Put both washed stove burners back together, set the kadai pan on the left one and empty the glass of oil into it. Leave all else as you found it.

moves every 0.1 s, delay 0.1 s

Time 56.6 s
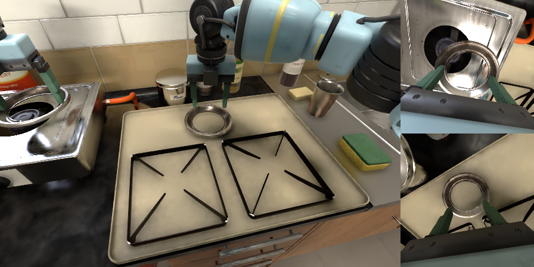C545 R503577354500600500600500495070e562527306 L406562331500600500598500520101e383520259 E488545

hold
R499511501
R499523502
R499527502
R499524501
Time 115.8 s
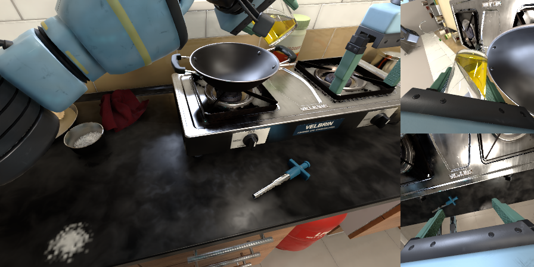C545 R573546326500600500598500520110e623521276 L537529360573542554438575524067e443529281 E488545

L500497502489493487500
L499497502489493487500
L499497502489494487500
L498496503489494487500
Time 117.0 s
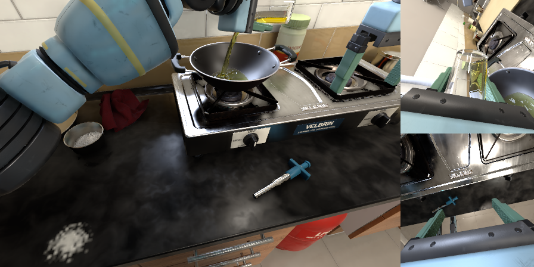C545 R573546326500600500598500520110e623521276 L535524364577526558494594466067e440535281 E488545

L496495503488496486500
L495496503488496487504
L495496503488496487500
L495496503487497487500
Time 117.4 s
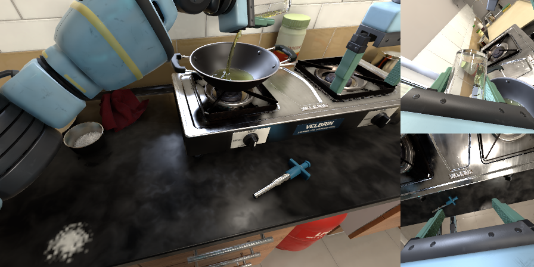C545 R573546326500600500598500520110e623521276 L532522366578521559516585449067e439537281 E488545

L495497503487497487500
L496497502487497488500
L496498502486497488500
L495499502486497489500
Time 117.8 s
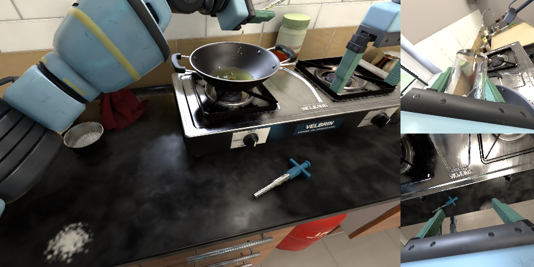C545 R573546326500600500598500520110e623521276 L530521367579518559534568435067e439539281 E488545

L496499502487497490500e497497500
L497499502492498494500e498497500
L499499501497499498500
hold
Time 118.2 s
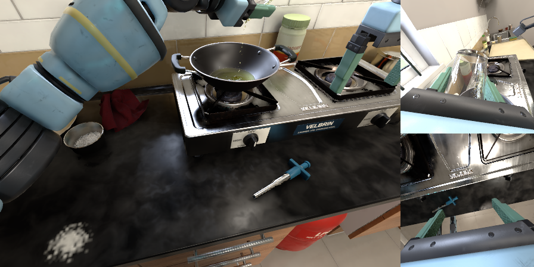C545 R573546326500600500598500520110e623521276 L529520368579517559545550426067e438539281 E488545

hold
hold
hold
hold
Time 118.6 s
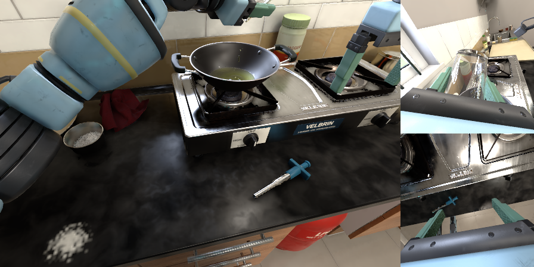C545 R573546326500600500598500520110e623521276 L529520368579517559545549426067e438539281 E488545

hold
hold
hold
hold
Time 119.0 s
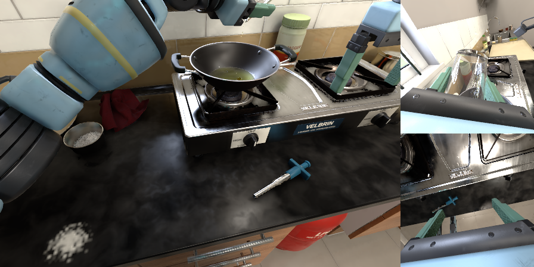C545 R573546326500600500598500520110e623521276 L529520368579517559545549426067e438539281 E488545

hold
hold
hold
hold
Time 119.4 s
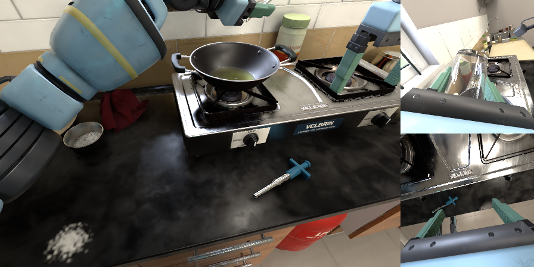C545 R573546326500600500598500520110e623521276 L529520368579517559545549426067e438539281 E488545

hold
hold
hold
hold
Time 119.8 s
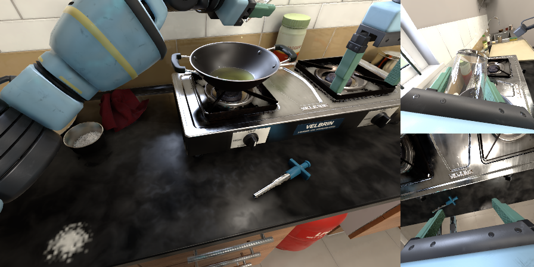C545 R573546326500600500598500520110e623521276 L529520368579517559545549426067e438539281 E488545

hold
hold
hold
hold
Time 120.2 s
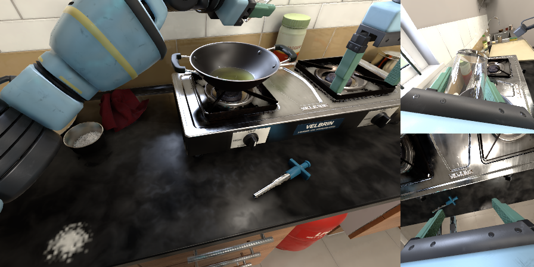C545 R573546326500600500598500520110e623521276 L529520368579517559545549426067e438539281 E488545

hold
hold
hold
hold
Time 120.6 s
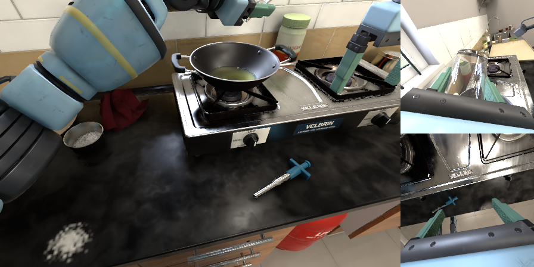C545 R573546326500600500598500520110e623521276 L529520368579517559545549426067e438539281 E488545

hold
hold
hold
hold
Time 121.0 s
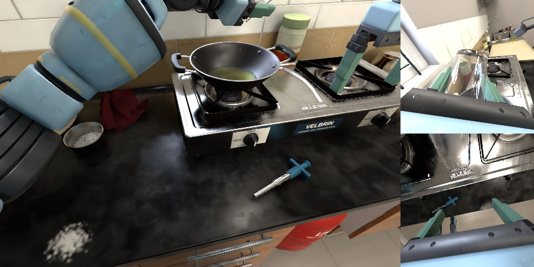C545 R573546326500600500598500520110e623521276 L529520368579517559545549426067e438539281 E488545

hold
hold
hold
hold
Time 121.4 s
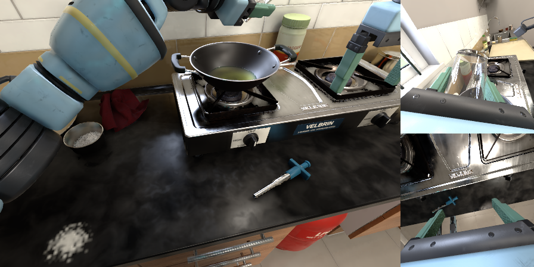C545 R573546326500600500598500520110e623521276 L529520368579517559545549426067e438539281 E488545

hold
hold
hold
hold
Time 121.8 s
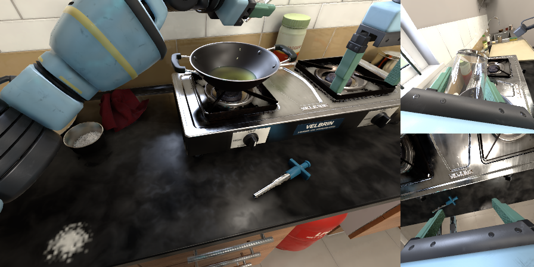C545 R573546326500600500598500520110e623521276 L529520368579517559545549426067e438539281 E488545

hold
hold
hold
hold
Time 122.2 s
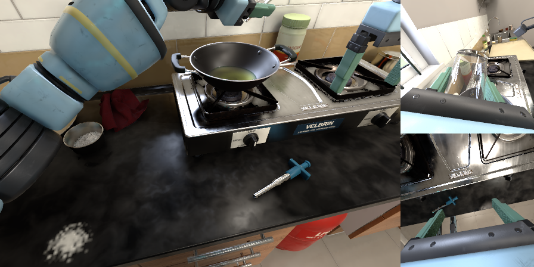C545 R573546326500600500598500520110e623521276 L529520368579517559545549426067e438539281 E488545

hold
hold
hold
hold
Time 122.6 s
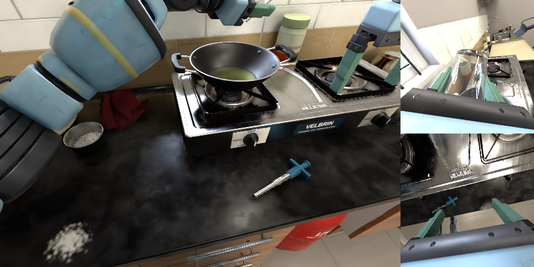C545 R573546326500600500598500520110e623521276 L529520368579517559545549426067e438539281 E488545

hold
hold
hold
hold
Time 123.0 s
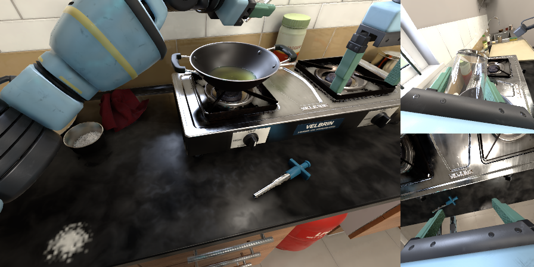C545 R573546326500600500598500520110e623521276 L529520368579517559545549426067e438539281 E488545

hold
hold
L504501497511503509500
L507503495522506519500
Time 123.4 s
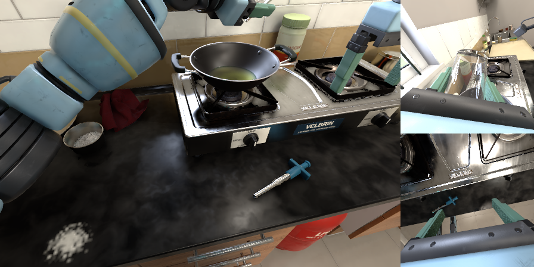C545 R573546326500600500598500520110e623521276 L529520368579517559545549426067e438539281 E488545

L509504494525506523500
L509504494525506523500
L509505494524508523500
L508507494523509524500
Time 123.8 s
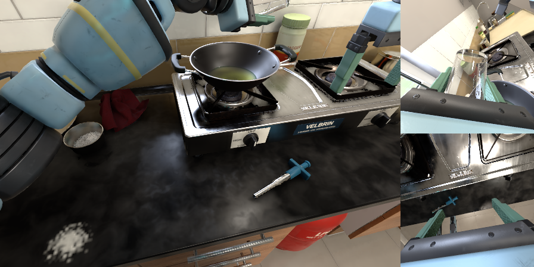C545 R573546326500600500598500520110e623521276 L532522366578521559518583447067e439537281 E488545

L507508494522509525500
L506508494522509525500e502487499
L505506494521510524500e503487499
L503506495521511524500
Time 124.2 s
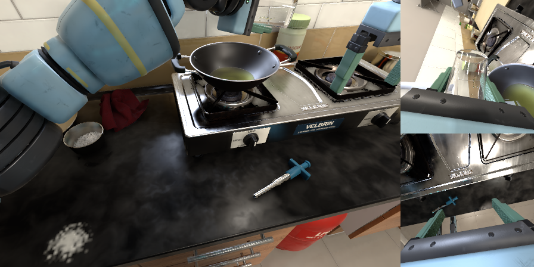C545 R573546326500600500598500520110e623521276 L536526363577530557478595479067e441533281 E488545

L502506495521512525500
L501505495521512524500
L500504495521514524500
L499506495521515524500
